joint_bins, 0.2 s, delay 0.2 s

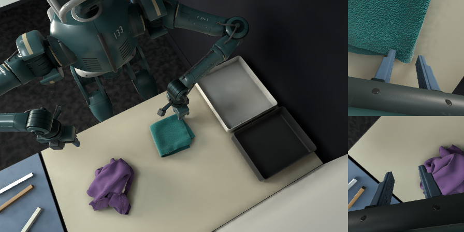R joints 113 72 -103 134 -79 92 -93, 319 -265 938, 0 0 -100, 43 90 0, 44. L joints 87 48 -106 126 78 -77 -11, 345 164 795, 0 0 -100, -100 0 0, 37. Torso joints 317. Base. Camera 747 -44 1807, -36 17 -92, 47 88 -2

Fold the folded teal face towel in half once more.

128 128 128 128 128 128 128 102 128 128 128 128 128 128 128 86 128 128 128 128
